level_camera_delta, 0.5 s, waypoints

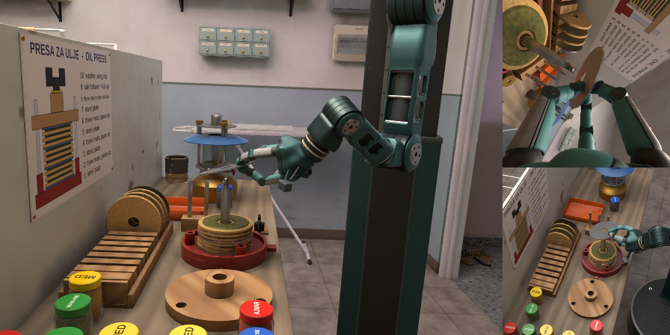R -10 179 941, -89 21 40, -19 -98 9, 0, tips 0 -10 152, 5 3 151, -5 3 151. Base. Camera 374, 1 20 98, 100 -4 0

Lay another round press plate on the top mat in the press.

R500560498500500500543t500532477i466480464m535480464 B500500500
